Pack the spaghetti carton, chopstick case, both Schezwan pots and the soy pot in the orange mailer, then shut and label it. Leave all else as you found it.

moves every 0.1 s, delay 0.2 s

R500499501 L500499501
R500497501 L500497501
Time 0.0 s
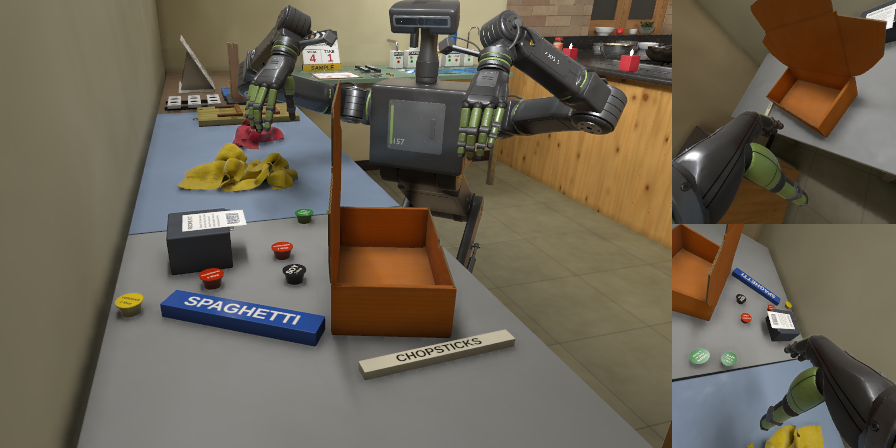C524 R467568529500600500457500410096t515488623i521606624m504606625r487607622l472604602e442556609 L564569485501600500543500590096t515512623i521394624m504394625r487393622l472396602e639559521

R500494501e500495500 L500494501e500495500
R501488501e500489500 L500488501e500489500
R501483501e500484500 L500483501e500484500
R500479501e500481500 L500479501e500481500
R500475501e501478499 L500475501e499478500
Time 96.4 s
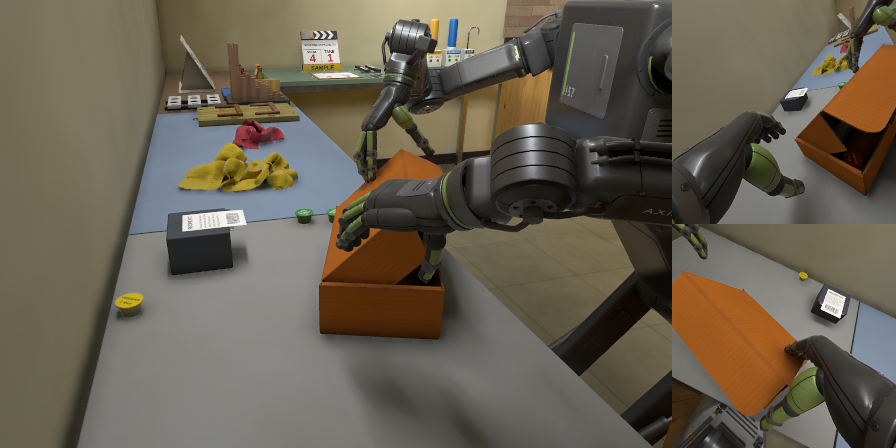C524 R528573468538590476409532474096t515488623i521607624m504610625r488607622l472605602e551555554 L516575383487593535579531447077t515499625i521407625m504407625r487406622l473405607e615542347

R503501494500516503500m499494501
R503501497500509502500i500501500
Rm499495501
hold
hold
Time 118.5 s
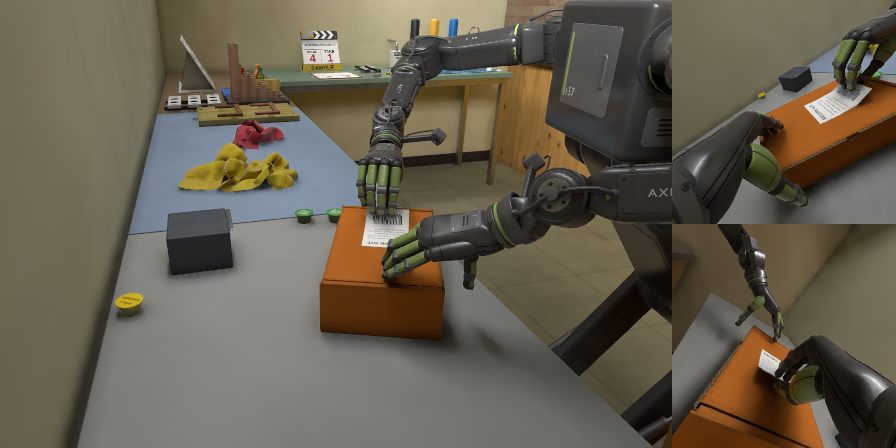C524 R523592457493586450487449415004t516537624i521555625m504556624r487554621l472555609e552538569 L533597409484593533596523483096t515512623i521394624m504394625r487393622l472395602e623536345

R500495504519499498500t499488500r500505500l501506500
R500495503519500498500i500501500m500502500
R500494502518500498500
R500494501518499498500t500497501
R500495499518499498500t500505501
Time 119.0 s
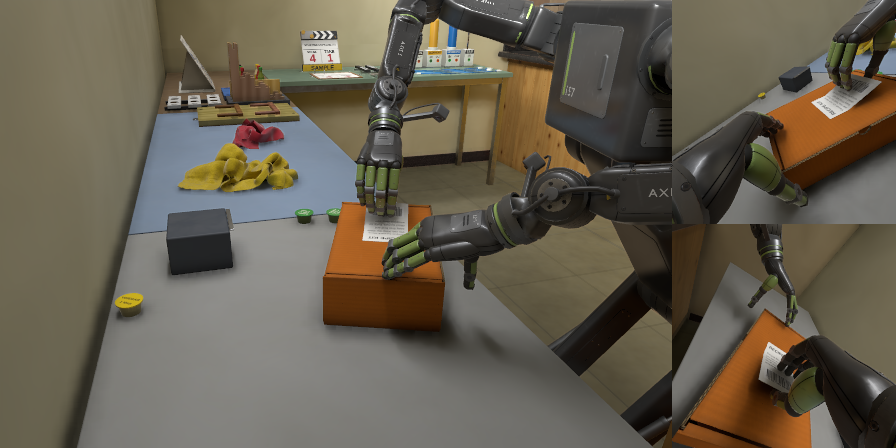C524 R523591459498598482486482403030t515521623i521567625m504566625r487567621l472569609e547504550 L533597409484593533596523483096t515512623i521394624m504394625r487393622l472395602e623536345

R500498498514500498500t500507501
R501501500
R501503502
R501505504t500502500
R501505503
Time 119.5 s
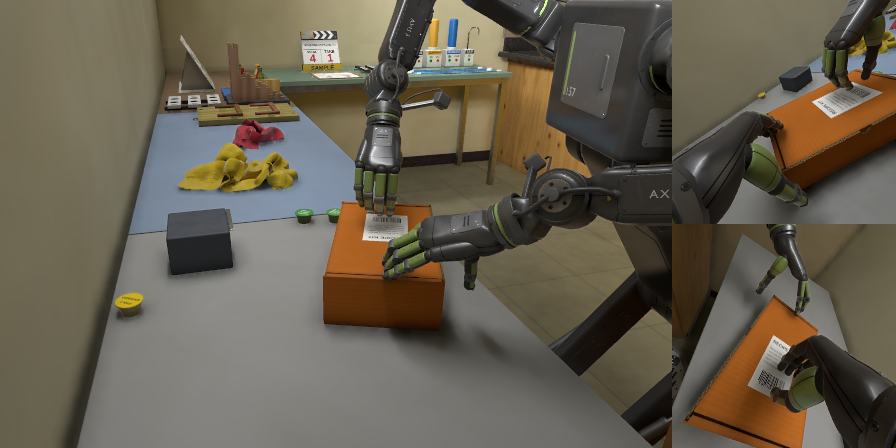C524 R523591459501600505487505401026t515526625i521567625m504567625r487567621l473569609e551489529 L533597409484593533596523483096t515512623i521394624m504394625r487393622l472395602e623537346

R502504502
R502504501
R502504501
R501504502
R501504503
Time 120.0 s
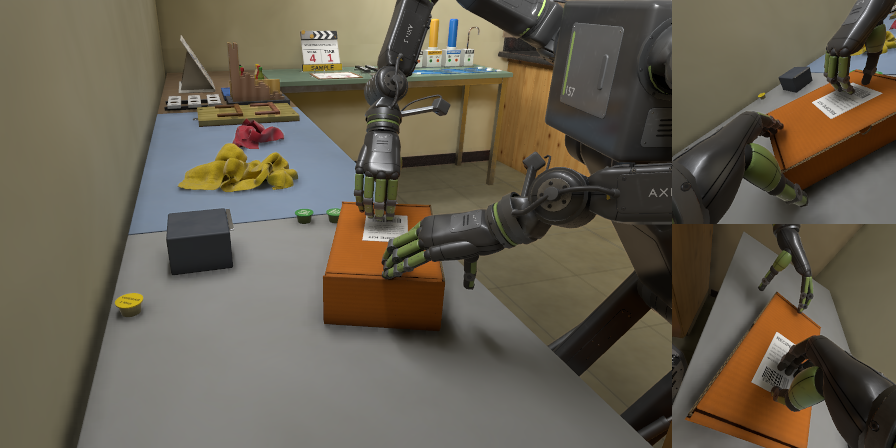C524 R523594460501600505487505401025t515527625i521567625m504567625r487567621l473569609e550491529 L533596409484593533596523483096t515512623i521394624m504394625r487393622l472395602e623536345

R501505503
R501499501
hold
hold
R501499501
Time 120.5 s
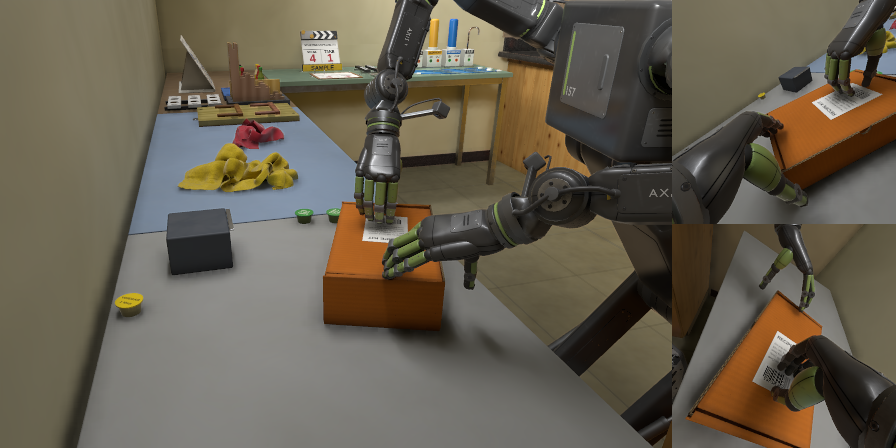C524 R523594460501600504487504401025t515527625i521567625m504567625r487567621l473569609e549492530 L533596410484593533596523483096t515512623i521394624m504394625r487393622l472395602e623537346

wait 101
L501499503
R501500501 L502501508
R501502502 L502502510
R501503502 L501501507
L501502504
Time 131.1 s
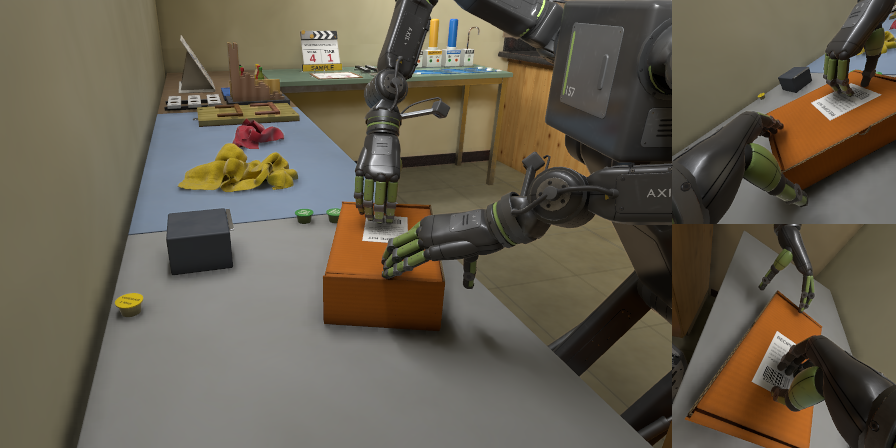C524 R523595460501600504487505401025t515527625i521567625m504567625r487567621l473569609e549492529 L533597411484593533596523483096t515512623i521394624m504394625r487393622l472395602e623538346

R501503502
R502503504
R504502508
R507502512i500500501m500500501 L501501502
R508502515
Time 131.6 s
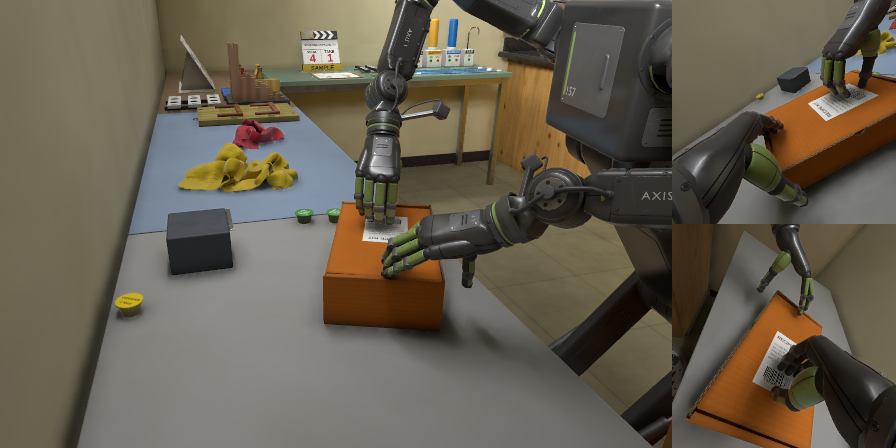C524 R523595460501600504487504401025t515527625i521567625m504567625r487567621l473569609e549492530 L533597412483593533596523484096t515512623i521394624m504394625r488392621l472395602e622540346

R510503515i500496500 L501501502r500502500
R510503515i500493499
R507502510i500494499 L501502502
R503502500i500495499
R501502491
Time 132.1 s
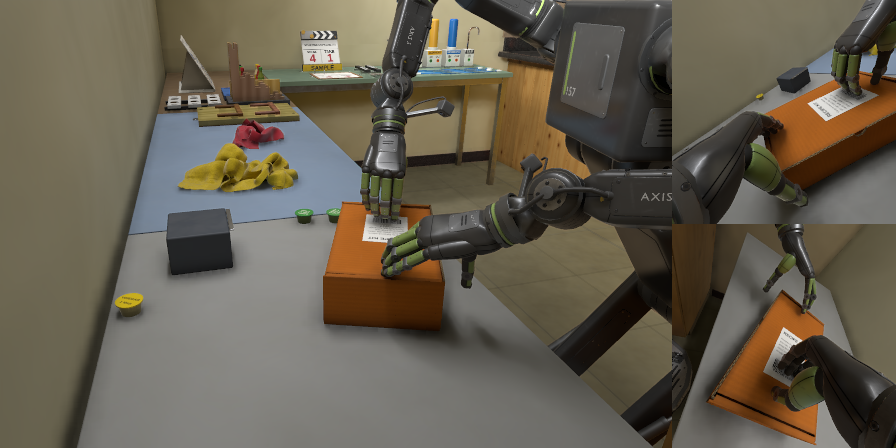C524 R526595466501600503487504401026t515527625i521569626m504567626r487567621l473569609e550491535 L533598412483593533596524483096t515512623i521394624m504394625r488393621l472395602e622540346

R500501486
R500501485m500503501 Lr499502501
R499502486i500503501m500504501 L501502501
R499502486i500504501
R499502486i500506501m500505502
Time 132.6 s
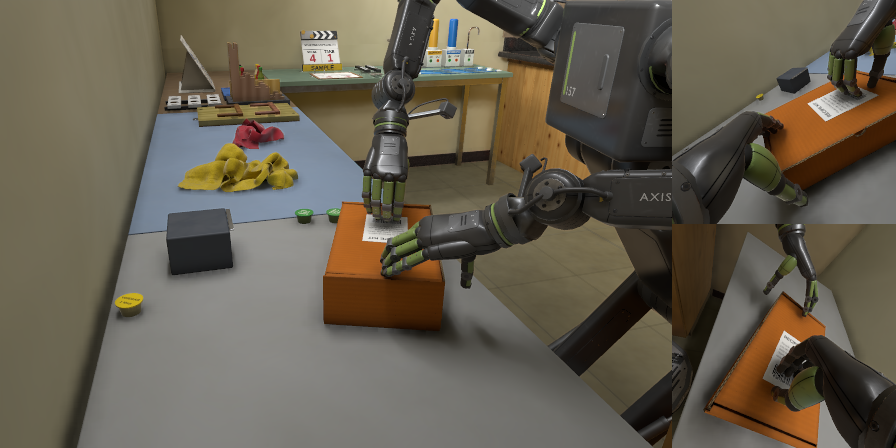C524 R526595461501600504487504401021t515527625i521562624m504564624r487567621l473569609e550491529 L533598413482593533596524483096t515512623i521394624m504393625r488393621l472395602e622540346

R499502485i501507501m500505502
R499502485i501507501 L501503502r500502501
R500502485i501507502m500506502
R500503486 L501502501m500501501
R499503486i500506501
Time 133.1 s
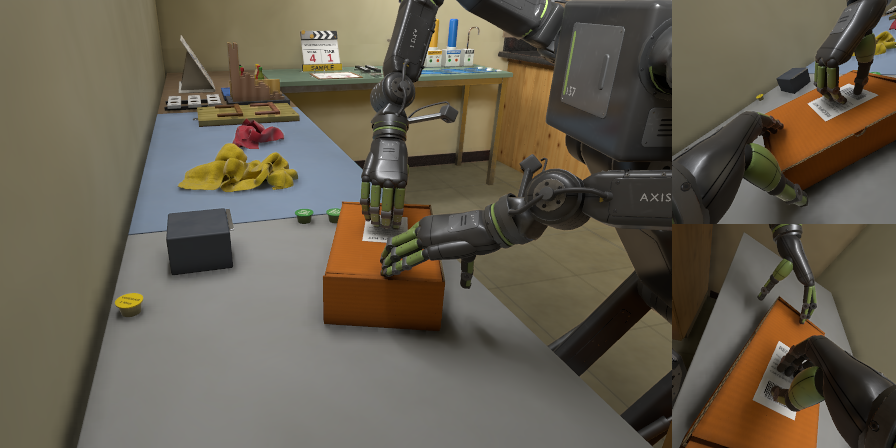C524 R525595454501600504487504401023t515527625i521564625m504565624r487567621l473569609e550492523 L533598413482593533596524483096t515512623i521394624m504393625r487393621l472395602e622541346

R500503487i500507501m499505502 Lr499501501
R500503489i500508501 L501503501
hold
Ri500506502m500506503
R501503500i500506502 Lm500502500
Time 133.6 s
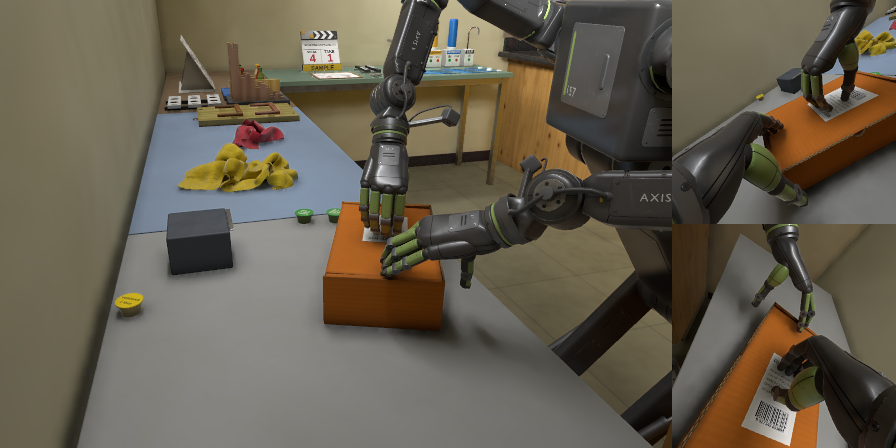C524 R525595446501600504487504401024t515527625i521567625m504566625r487567621l473569609e550494517 L533598413482593533596525483096t515512623i521394624m504393625r488393622l472395602e622541346

hold
R501503500501499500500
hold
hold
R501495500t500491500i499515500m500515501r500509500l500509500 L501494501
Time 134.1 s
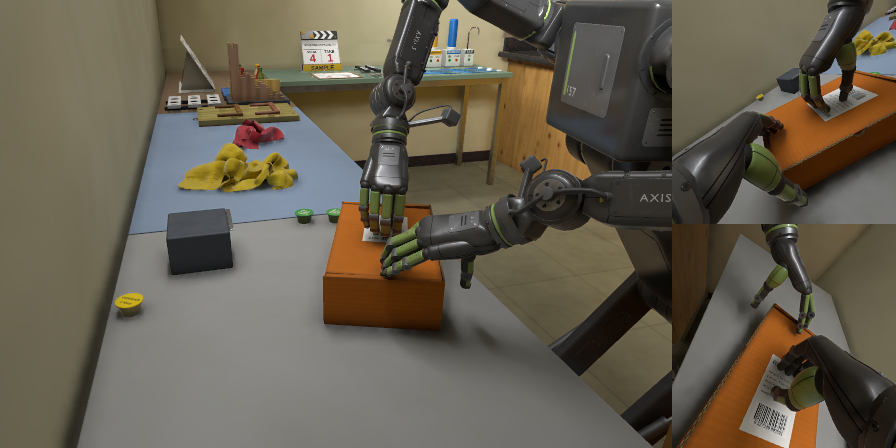C524 R525595446501600504487504401025t515527625i521567626m504567625r487567621l473569609e550493517 L533598413482593533596525483096t515512623i521394624m504393625r488393622l472395602e622541346

R502486502500499499500t500479500i499528499m501525501r500520500l499520500e502493506 L501485501m500503501r499502500
R506476509498493497500t500479500m501525498r500519501l500521499e497495526 L499477501m500501500r500501500
R512470520496488496500i500509499m500511498r500514500e494498543 L495472500498500499500m500499500r500499499
R518469530497490497500i501499500m500500499l501504499e499493548 L482472496496499499500r501498499
R524471536499495499500i501496501e507486545 L471474490494499499500
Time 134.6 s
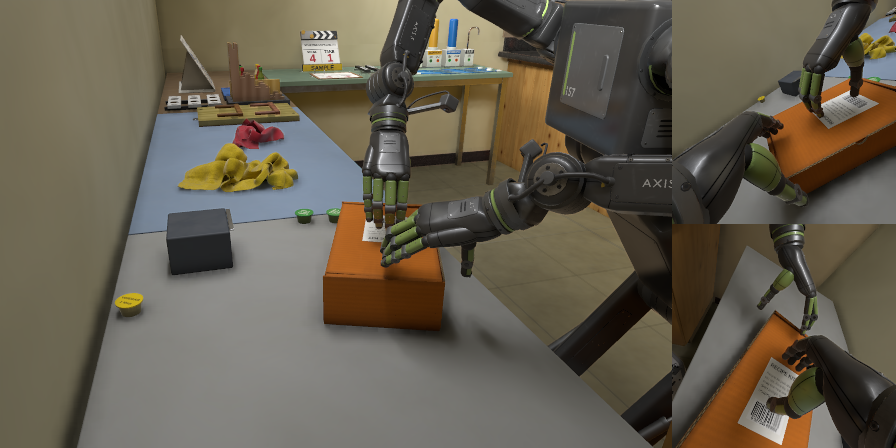C524 R526588448503600503494503400070t515508625i520593625m505592626r487586622l472590609e550491522 L532591412484593533596523484096t515512623i521394624m504395626r487395622l472395602e622538346

R527474536501501501500m500497500e516474536 L467477478494500500500
R527479533502507502500i500499500e523466523 L470479468494500501500
R522486525503510502500 L476480463495500503500
R516492518503510502500 L481482464496501503500
R508496510502506502500 L487485471497501503500
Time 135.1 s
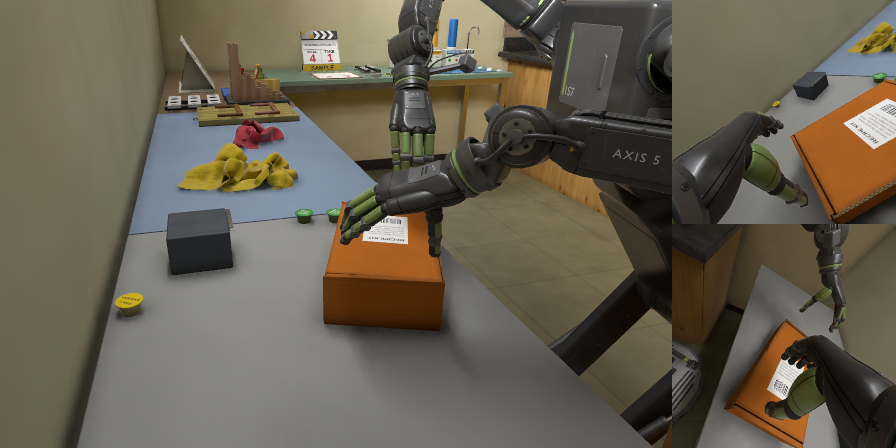C524 R538575466502600503494503400070t515504625i521589626m504589625r487590622l473592608e556480543 L517579401484596523596521482096t515512623i521394624m504394625r488393621l472395602e615541347

R502498504 L493489481498500503500
L497494492
hold
L501499501
R502499501
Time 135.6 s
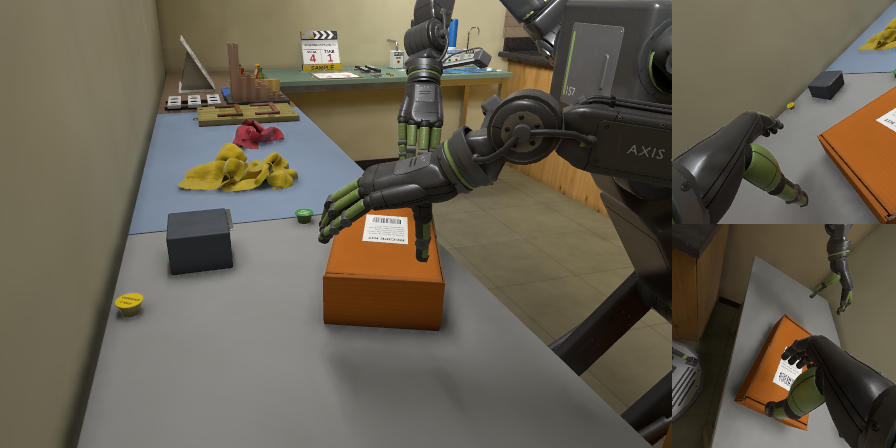C524 R541574469500600505487505401070t515505625i521589625m504589625r487590622l473592608e562472543 L511574389480596520595524480096t515512623i521394624m504394625r488393621l472395602e615538347

hold
hold
hold
hold
hold
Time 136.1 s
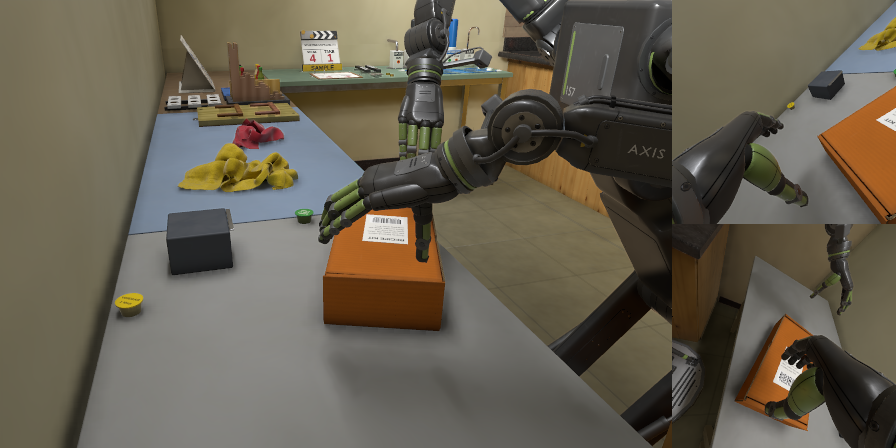C524 R541573469500600505487505401070t515504625i521589625m504589625r487590622l473592608e563472543 L512574389480596520595524481096t515512623i521394624m504394625r488393621l472395602e615538347

hold
hold
hold
hold
hold
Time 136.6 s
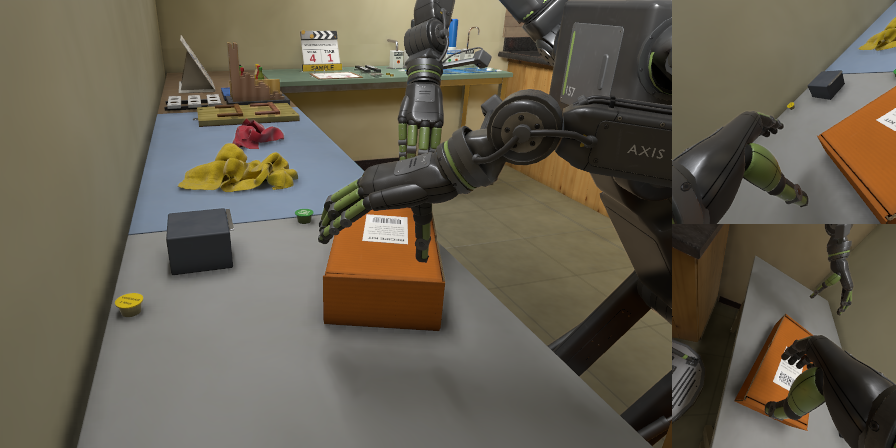C524 R541574469500600505487505401070t515504625i521589625m504589625r487590622l473592608e562472543 L511574389480596520595524481096t515512623i521394624m504394625r488393621l472395602e615538347

hold
hold
hold
hold
hold
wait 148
done
